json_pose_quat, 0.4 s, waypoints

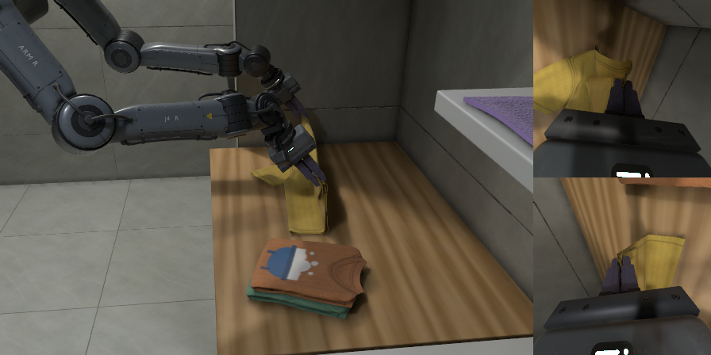R 684 -162 947, 63 1 -78, -78 0 -63, 7. L 715 225 956, 63 1 -78, 78 0 63, 6. Base. Camera 449 -1208 1484, 10 89 -45, 99 -11 0
{"right": {"position": [0.684, -0.162, 0.947], "rotation": [0.238, -0.668, 0.666, -0.233], "gripper": 0.007}, "left": {"position": [0.715, 0.225, 0.956], "rotation": [0.233, 0.667, 0.666, 0.239], "gripper": 0.006}, "base": [0.000, 0.000, 0.000]}

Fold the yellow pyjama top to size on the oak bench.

{"right": {"position": [0.657, -0.163, 0.929], "rotation": [0.252, -0.663, 0.661, -0.247], "gripper": 0.008}, "left": {"position": [0.687, 0.225, 0.935], "rotation": [0.248, 0.662, 0.662, 0.251], "gripper": 0.005}}
